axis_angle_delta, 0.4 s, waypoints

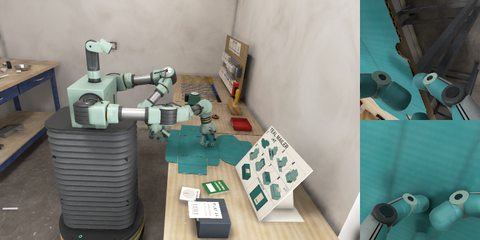R 666 -14 15, 27 -8 -96, -91 30 -28, 12, tips 0 3 143, 17 10 109, -17 9 109. L 400 43 11, 56 18 -81, -77 -23 -59, 9, tips 0 0 147, 16 -9 108, -16 -9 108. Base. Camera 422 -1215 721, 4 91 -42, 100 -2 6

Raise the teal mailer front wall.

right position: -0.6 0.1 -2.1; rotation: 0.10 0.99 -0.10 1.5; gripper: 1.1; thumb: 0.0 -0.6 0.6; index: 0.0 0.0 0.0; middle: 0.0 0.0 0.0
left position: 1.3 0.0 0.3; rotation: -0.14 0.82 -0.56 0.2; gripper: 0.9; thumb: 0.0 0.0 -0.1; index: 0.0 0.0 0.0; middle: 0.0 0.0 0.0
base: 0.0 0.0 0.0
